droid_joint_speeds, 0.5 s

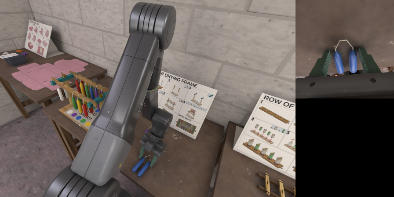R joints -9 54 108 8 42 6, 345 3 16, -42 3 -91, -8 -100 0, 56. Torso joints 448. Base. Camera 34 -148 649, 69 39 -61, 54 -84 8

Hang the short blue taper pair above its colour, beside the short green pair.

[0.00, 0.01, 0.00, 0.00, 0.00, 0.00, 0.56, 0.000, 0.000, 0.000, 0.000]
